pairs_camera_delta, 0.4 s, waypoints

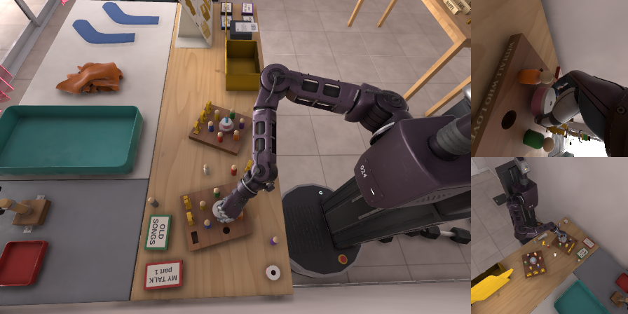R -42 171 727, -62 23 75, -25 85 -47, 34, tips 13 8 105, 12 72 105, 5 38 53, -9 35 47, -18 35 43. Camera 775, 4 -47 -88

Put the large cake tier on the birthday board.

position x=+0 y=+5 z=+7 grip=-15 thumb thumb_x=+0 thumb_y=+14 thumb_z=-1 index index_x=+1 index_y=-15 index_z=-1 middle middle_x=+0 middle_y=+0 middle_z=+0 ring ring_x=+0 ring_y=+0 ring_z=+0 little little_x=+0 little_y=+0 little_z=+0
